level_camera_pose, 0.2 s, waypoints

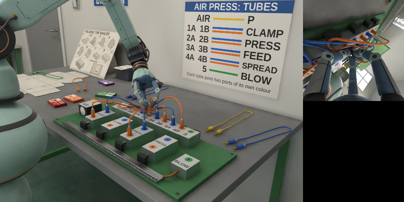R -10 329 880, 20 60 -77, 17 -80 -58, 9, tips 0 -17 147, 10 2 145, -9 2 145. Base. Camera 406, 0 34 94, 100 0 0
R498582470520560423517420442009t500500500i500500500m500500500 B500500500

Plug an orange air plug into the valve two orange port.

R498584470519562424518422440000i485497492m513497493
